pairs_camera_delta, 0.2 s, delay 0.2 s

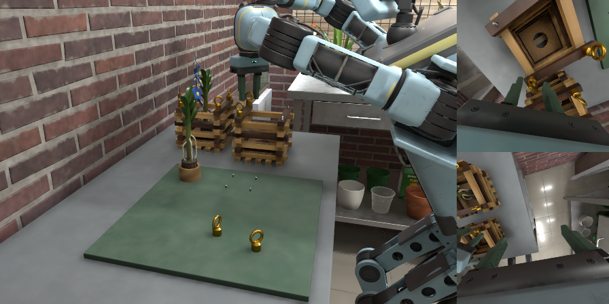R 125 -365 1332, 0 93 36, 29 -35 89, 110. L 63 -173 1179, 0 93 36, -86 18 -48, 40. Base. Camera 433, 0 -93 -36

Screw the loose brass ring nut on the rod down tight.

R: position x=+0 y=+0 z=+0 | L: position x=+0 y=-1 z=+0 rotation rx=+0.1 ry=-44.7 rz=-17.5 grip=-40 | base forward=+0 left=+0 turn_left=+0.0
